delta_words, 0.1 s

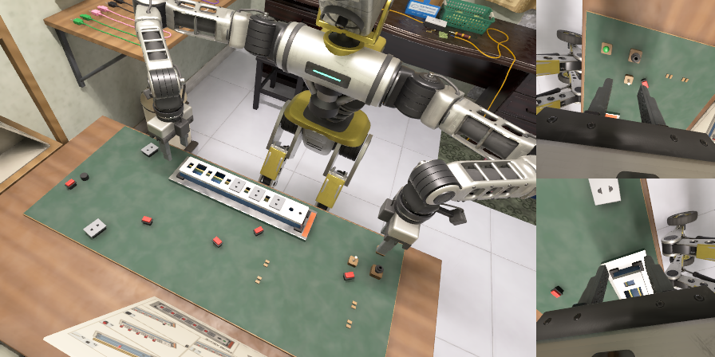R -182 644 596, 0 100 0, 51 0 86, 56. L 323 595 324, 0 100 0, -41 0 -91, 40. Base. Camera 728, 8 78 62, 99 -11 0

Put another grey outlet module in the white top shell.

R left 46 down 2 away 24 cw 2 L right 0 tipaway 0 B500500500
